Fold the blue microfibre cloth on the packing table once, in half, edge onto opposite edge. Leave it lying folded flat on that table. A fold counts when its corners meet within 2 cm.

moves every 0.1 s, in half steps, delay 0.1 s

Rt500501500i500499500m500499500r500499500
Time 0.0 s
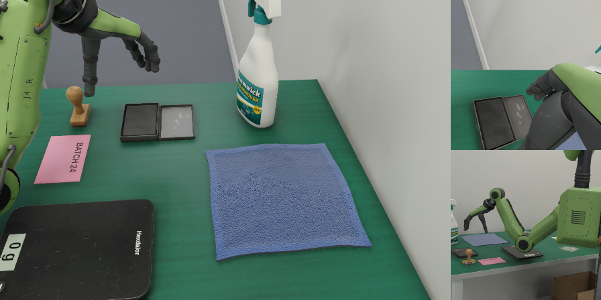C542 R456587396499600501563500577096t515488623i521606624m504606625r487607622e417597341

R512502488500506498500t500509501i500491501m500491500r500491500
R531506469502516496500t500511501i500487501m500488500r500488500
R548510450502526496500t500515501i500486501m500488500r500488500
R558512440502532496500t500513500i500488500m500488500r500488500
R560510436500534494500t500512500i500489500m500488500r500488500
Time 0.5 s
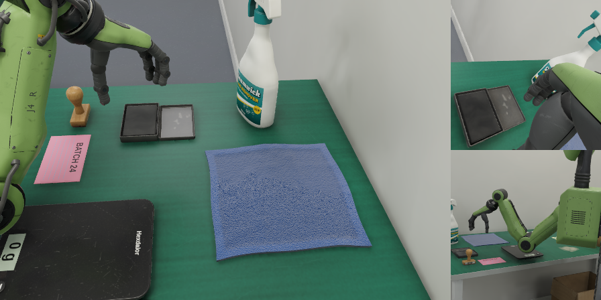C542 R463589388502600502573498568075t515502624i521591626m504594625r488594622e420599336

R559510432500534494500t500513500i500489500m500488500r500488500
R557508432498534496500t500512500i500488500m500488500r500488500
R557508430498534496500t500511500i500490500m500488500r500489500
R557506430498532496500t500504500i500497500m500498500r500494500
R555506432498532496500t501516497i500490498m500495499r500496500
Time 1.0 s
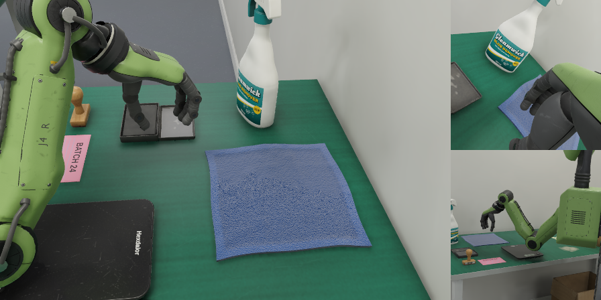C542 R479591371506600500590495543040t515519624i521574626m504575625r488575622e430600320

R555506430498534496500t500500499i500497500m500499500
R555506430498534496500t501512498i500491499m500493499
R553508430496534498500t499494501i500503500m500499500
R551510430496532498500i500504500
R551522434496532498500
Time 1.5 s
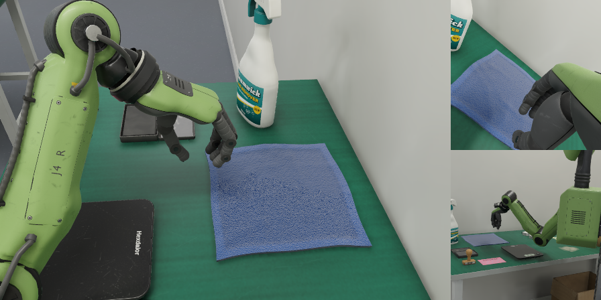C542 R494593350508600495599493511031t515524624i521570625m504572625r488573622e440596302

R552540436494530500500
R544556444492524504500
R534562457492516504500
R523558469494510504500
R515546479496506504500
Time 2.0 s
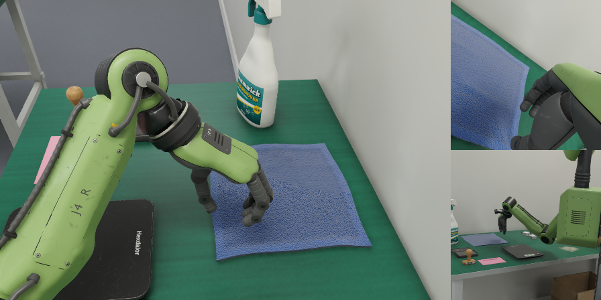C542 R504606338503599489600496492036t515522624i521572625m504572625r488573622e441595293

R508528488496504502500
R502512494
R500502498500500500500
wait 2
R500502502
R500506502500498500500
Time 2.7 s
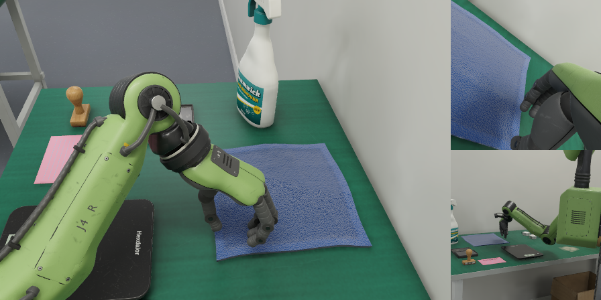C542 R505611336501599487599497490036t515522624i521572625m504572625r488573622e440596291

R500510504
R498512504500498500500
R498512504500498500500
R500510504500498500500
R500510504
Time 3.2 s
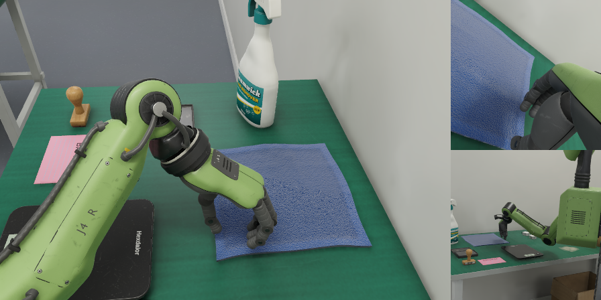C542 R505613336501599487600497492036t515522624i521572625m504572625r488573622e439597291

R500512504502498500500
R500512504
R500510502
R500510500
R500512500
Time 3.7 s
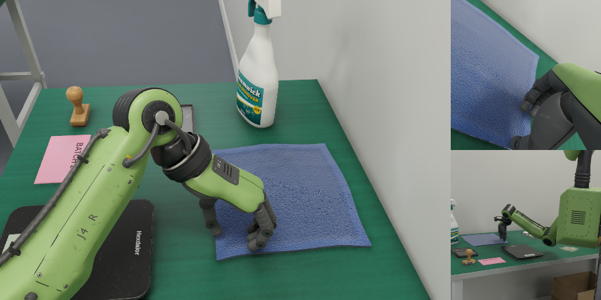C542 R506616337502599488600497493036t515522624i521572625m504572625r488573622e438598291

R498512500
R498512500
R500512500500498500500
R500512500
R500514500
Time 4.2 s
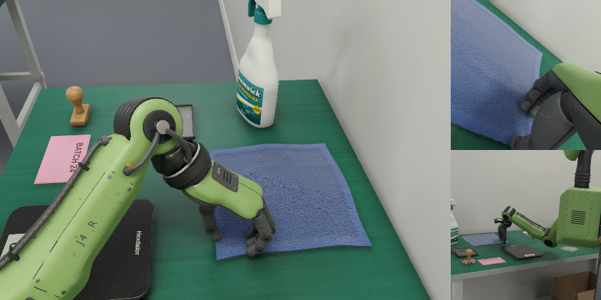C542 R506619337502599488600497494036t514521624i521572625m504572625r488573622e437599290

R502500500t501500501
hold
Ri500499501
hold
Rt502500500
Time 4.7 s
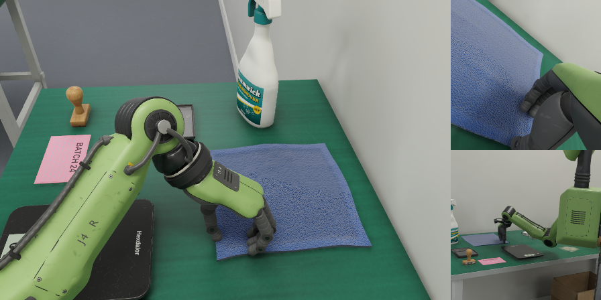C542 R506619337502599488600498494036t514521625i521572625m504572625r488573622e437599290

hold
Rt501502499i500497499r500495500
R498504498t501509499i500494499m500499500r500493500
Rt502515497i500491498m500497499
R500504498t502517496i500490498m500496499
R502506498i500492498m500496499r500498500
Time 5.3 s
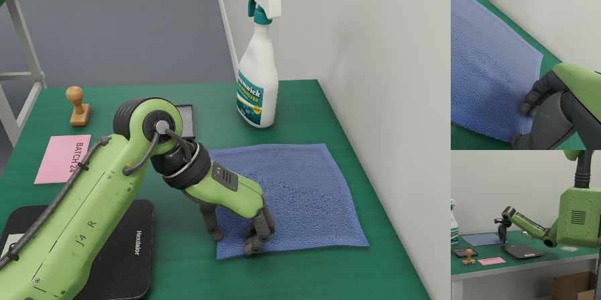C542 R505619337502599488600497494027t515527624i521568625m504571625r488567622e437599290

Rt500504499r500498500
Rt499498501i500498500m500499500r500498500
R498506500t499495502i500500501m500500501r500498500
Rt499494502r500498500
Rt499495502r500498500
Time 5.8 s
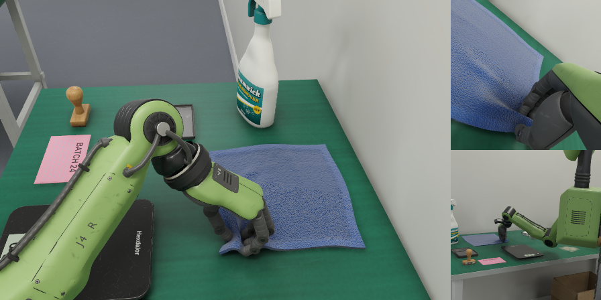C542 R506619337502599489600497494015t516535622i521563625m504568624r488563622e437599290

Rt500500501i500498500m500499500r500498500
Rt501506499i500496499m500497500
Rt501510497i500493498m500496499r500498500
Rt501510497i500492498m500496499
Rm500497499
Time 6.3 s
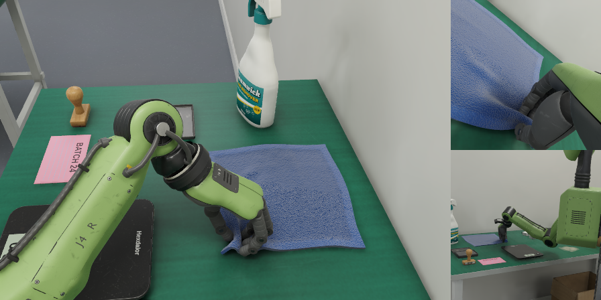C542 R506619337502599489600497494009t516539622i521561624m504565624r488561622e437599290

Rt500505499m500498500r500499500
R498508500i500493498m500498500r500499500
Rt500505498i500492498m500498500r500498500
Rt501506498m500498500
Rm500498500
Ri499491498r500499500
R498502500m500498499r500499500
R502490500t501506498
R512474502498502500500i500491497m500497499r500499500
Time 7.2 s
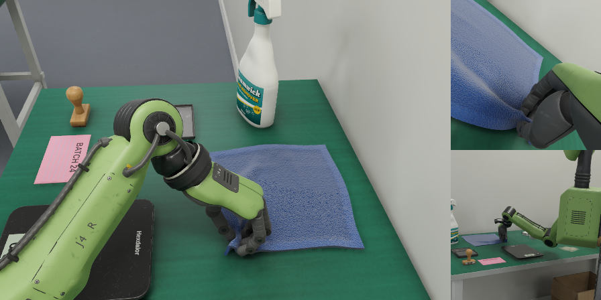C542 R506619337502599488600497494004t515541621i521559625m504561624r488557622e437599290

R524458503r500499500
R534452503
R548456504t501507498r500499500
R562466502
R570478501
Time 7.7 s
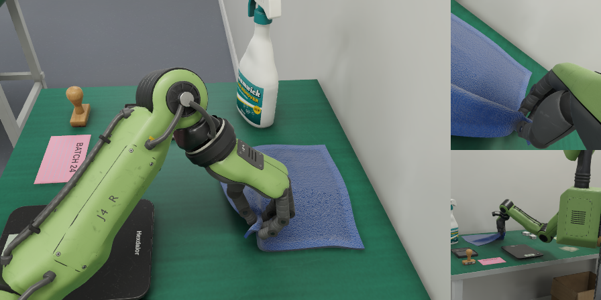C542 R515609338502599487600497493003t515541622i522558625m504561624r488556622e443593295

R570492501502498500500
R570504503502498500500i499492497
R568512501504498500500
R562520502504498500500
R552526502504498500500
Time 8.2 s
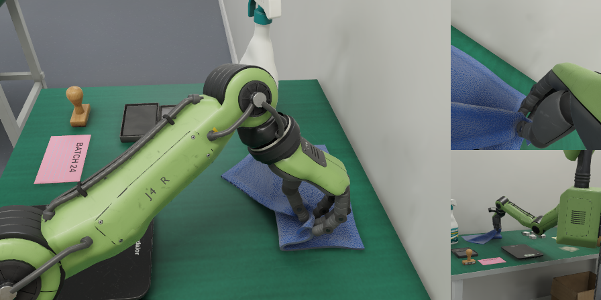C542 R533609338501599490600499494003t515541622i521559625m504561624r488556622e450583303

R540528500504498500500
R530526501504498500500
R522524501
R514518501
hold
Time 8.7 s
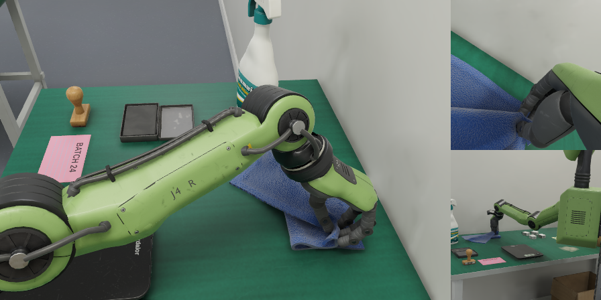C542 R542615338500600492600500496003t515541622i521559625m504561624r488556622e453577308

R500502500
hold
R500500500500500500500
hold
hold
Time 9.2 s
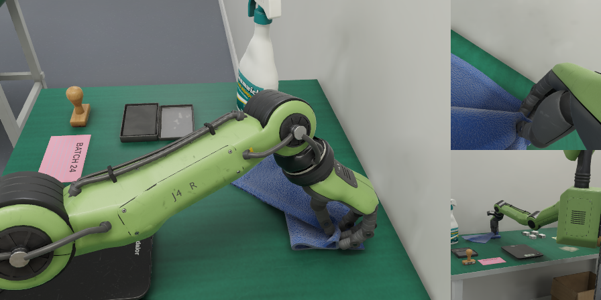C542 R543616338500600493600500496003t515541622i521559625m504561624r488556622e453577308

hold
Ri499492498
Rt501500500i499498499m500501500r500504500
Rt500490502i500505500m500504501r500509500
Rt500486502i500508500m500506501r500509500
Rt500486502i500508501r500508500
Rt500492501
Rt500497500i500501500
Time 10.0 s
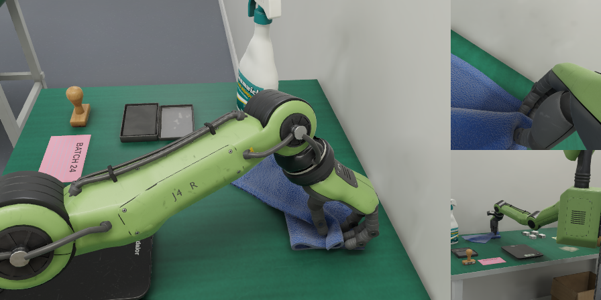C542 R543616338500600493600500496024t515528624i521566626m504566625r488566622e453577308

hold
hold
hold
R498476504t500497500i500503500m500503500r500503500
R494452510t500495500i500506500m500505500r500505500
R475440527500496500500i500505500
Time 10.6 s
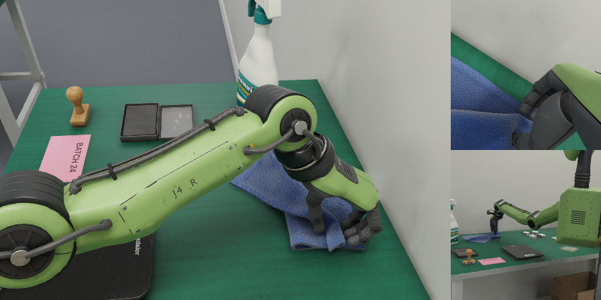C542 R543613339500600493600500496028t515525624i521568625m504568625r488569622e453576308

R452446544500494500500
R432464559502490500500
R427482567504488500500
R425498569504486502500
R427508569506486502500
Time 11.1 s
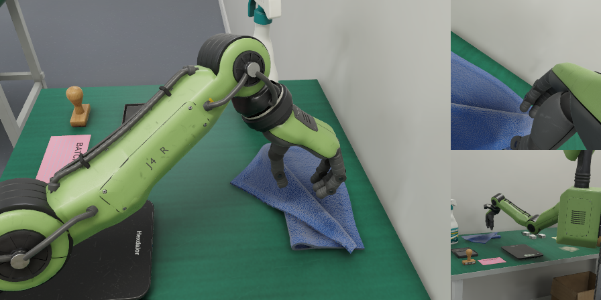C542 R528603352501600495600499504035t515522624i521572625m504572625r488572622e450582310

R434516563506486502500
R444520554506488502500
R458520542504490502500
R469518529502492502500
R483512517
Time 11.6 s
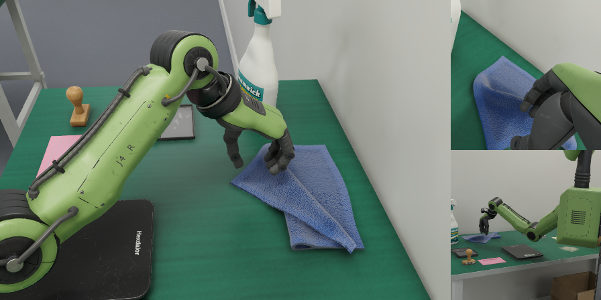C542 R513607366501600500599499515035t515522624i521572625m504572625r488572622e442590314

R494504508
hold
R500500502500500500500
R500502500
R502512502
R504522502502500500500
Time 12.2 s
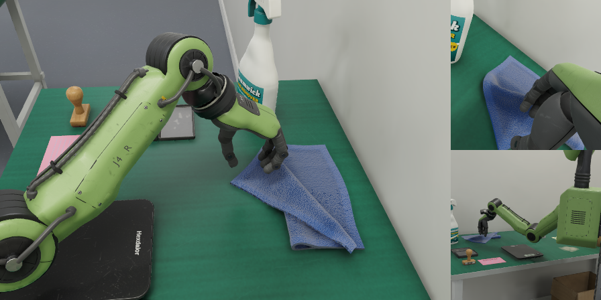C542 R512609368500600500599500516035t515522624i521572625m504572625r488572622e441592315

R504530504
R502534502
R502530502
R502526500502500500500
R500520500
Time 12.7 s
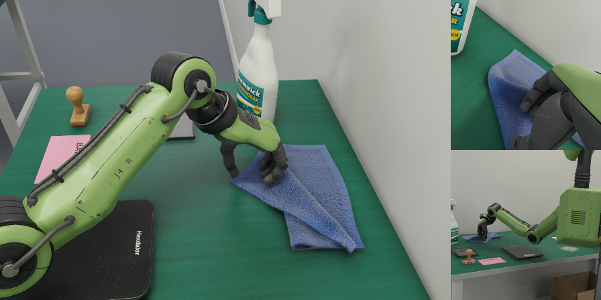C542 R513616368500600501599500517035t515522624i521572625m504572625r488572622e439594315

R500516500
hold
hold
Rt500503500i500497500m500497500r500497500
R500504500t501505500m500499500r500494500
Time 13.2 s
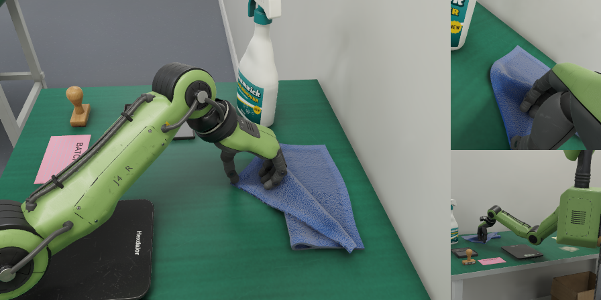C542 R513619368500600502599499516035t515522624i521572625m504572625r488572622e438594314

R498506500t501511498i500494499m500497499
R498508500t501516497i500491498m500496499r500496500
Rt501514497m500495499r500497500
hold
R500508500t500502500m500497500r500497500
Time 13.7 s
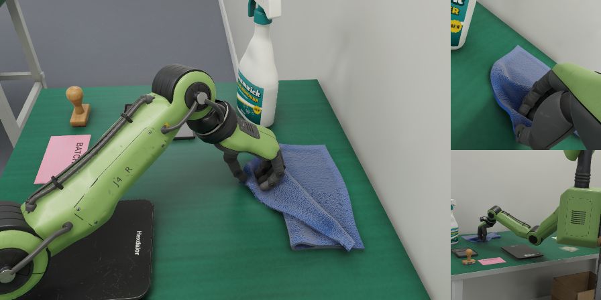C542 R513619368500600502599499516013t516537621i521564624m504567624r488565622e438595314

Rt500497501i500499500r500497500
R498508500t499495502i500500501m500499501r500497500
Rt499494502i500501501
R498510500t499495502r500498500
Rr500498500
Rt500496501
Rr500501500
Rt500497501i500499501m500498501
Rm500497501
R498512500i500503501m500501501r500499500
Rt500504499i500499499m500499499r500498500
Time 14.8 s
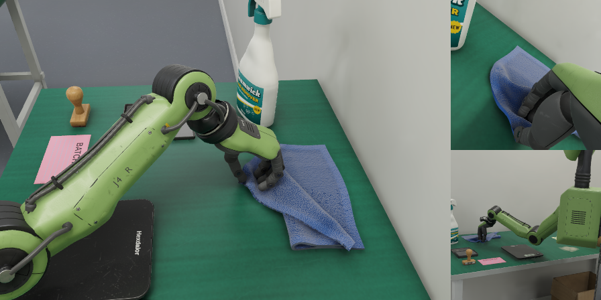C542 R513619368501600502599499517015t515533623i521562625m504564625r488562622e438595314

Rt501511497i500495498m500497499
Rt501513496i500493498m500496499r500498500
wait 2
Rm500498500
R496510500
Rt500506498m500497500
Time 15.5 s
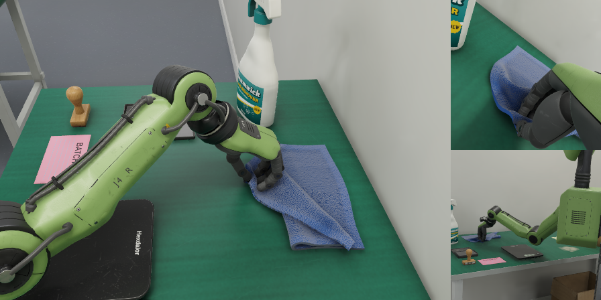C542 R513619368501600502599499517004t516542621i521560624m504562624r488559622e438595314

hold
Ri500494499r500499500
R496508500
R500496502
R506480506498498502500t500507498i499494498m500497499r500499500
R519462513498494498500i499494498r500499500
R531452519498490494500
R545456524498486492500i500493498m500498500r500499500
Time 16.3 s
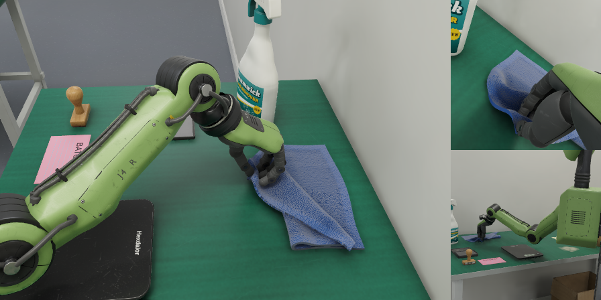C542 R515616369501600501598499518003t516542622i521559625m504560624r488558622e440592316

R555468530498484490500
R561486534498482490500m501497500r500499500
R563498534498480490500t501508497r500499500
R557510530498482488500i500492498
R551518526498482488500t500509497r500499500
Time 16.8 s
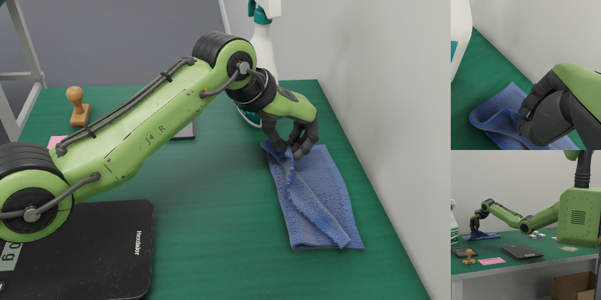C542 R530609377508600499594492533002t516542622i521559625m504559625r488556622e446579325

R543524522498484490500
R535522521498486490500i499492497m500497499r500499500
R527522515500488492500
R516518509500492494500t500510497r500499500
R506510504500496498500
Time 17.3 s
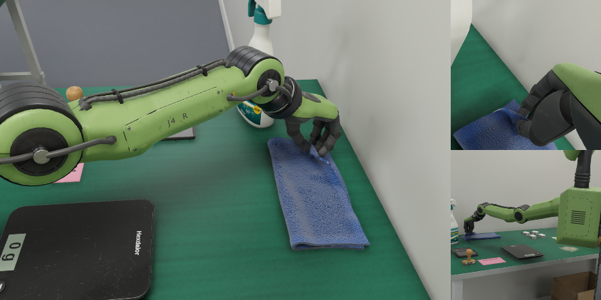C542 R541615383517599499587485547002t517542622i521559625m504559625r488555622e451562333

R502506502
Ri500490497m500496498r500499500
Rt500510496
R500498500500500500500t500509496
R500500500t499503498i499495498m500499499r500503500
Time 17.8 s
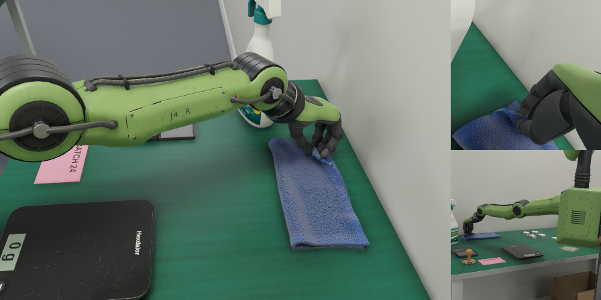C542 R542616383517598499587485548001t517543623i522559626m504559625r488554622e451559333

Rt498492500i499502499m500505500r500509500
Rt498485502i500508500m500509501r500513500
Rt498484502i500509500m500509501r500511500
Rm500505500
Rt500495500i500502500
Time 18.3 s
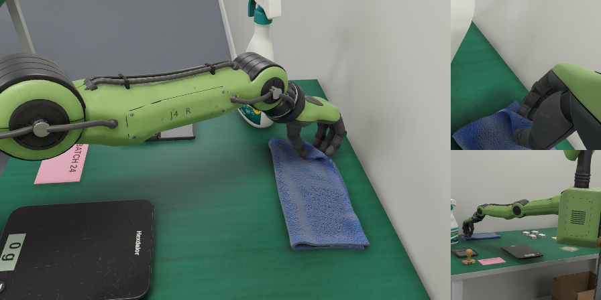C542 R542616383517598499587485548024t515528624i521567625m504567625r488567622e451559333

Rt500499500
R500496500t500497500i500503500m500503500r500503500
R498474496498502498500
R496452488496504498500
R485444477496506500500
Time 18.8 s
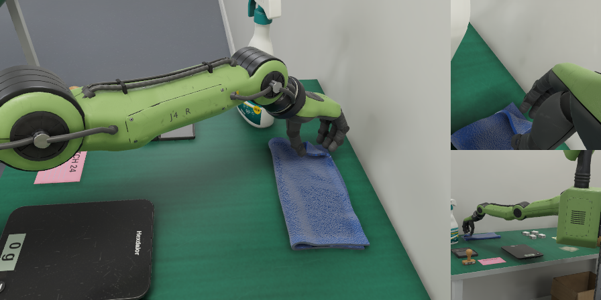C542 R541611382518598498587485547032t514523624i521571625m504571625r488571622e450565331

R479442467498510500500
R470446457498512500500t501495500i500505500m500505500r500506500
R462444441500518502500t501487500i500513500m500513500r500512500
R453446428500524504500t500486500i500514500m500514500r500513500
R449450418502530506500t500489500r500510500
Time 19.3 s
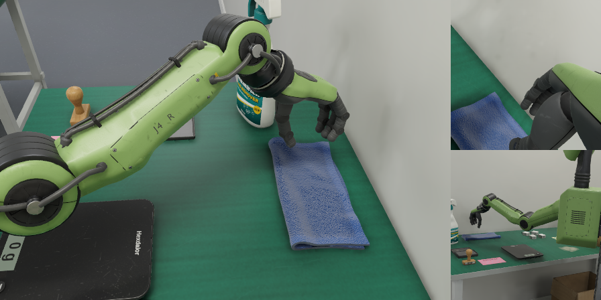C542 R533597369517598495593486534054t515513624i521582625m504582625r488581622e448579320

R447456414502534508500
R447462412500536508500
R447468414500536508500
R451472422500534508500
R459478432500532508500
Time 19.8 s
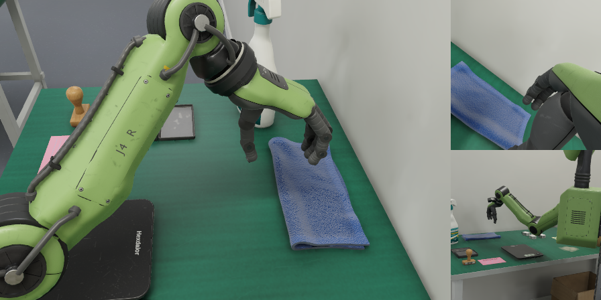C542 R518587347509599492600492504063t515507624i521586625m504586625r487586622e449584305

R470484447500528506500
R478490461500522506500
R489494478500512504500
hold
R500498498
